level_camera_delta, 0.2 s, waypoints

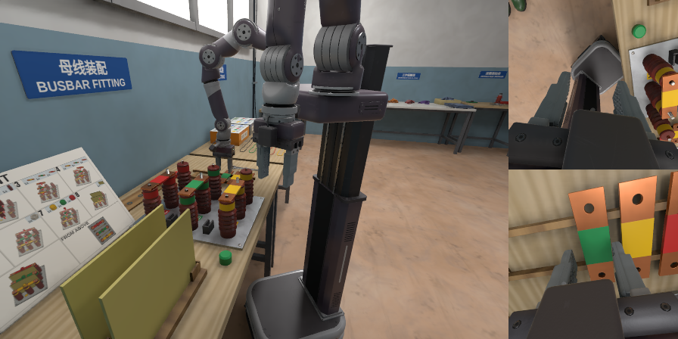R -140 448 1061, -1 100 0, 96 1 -26, 47. L 49 214 473, -1 100 -1, -77 0 64, 56. Base. Camera 1351, 0 39 92, 100 -1 0

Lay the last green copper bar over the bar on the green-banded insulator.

R504522500 L500500500 B500500500
